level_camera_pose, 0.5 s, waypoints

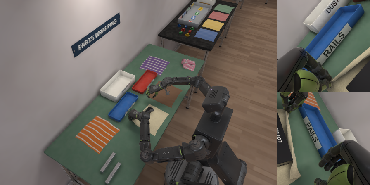R 93 1306 1175, -17 98 10, -98 -16 -13, 23, tips 15 28 124, 21 66 125, 4 66 126, -13 66 122, -28 68 109. L -60 1364 989, -18 98 12, 62 20 -76, 0, tips 15 -40 125, 22 -50 126, 6 -50 127, -12 -47 122, -27 -49 109. Base. Camera 1407, -1 73 69, 100 1 0
R523827544483598510402484487023t500500500i500500500m500500500r500500500l500500500 L485841497482598512562520424000t500500500i500500500m500500500r500500500l500500500 B500500500

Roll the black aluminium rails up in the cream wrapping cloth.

R523826552497600502406497465023t500499499m500501500l501501500 L482846499496600503564505423000t505462480i497521490m499513493r500499500l500499500
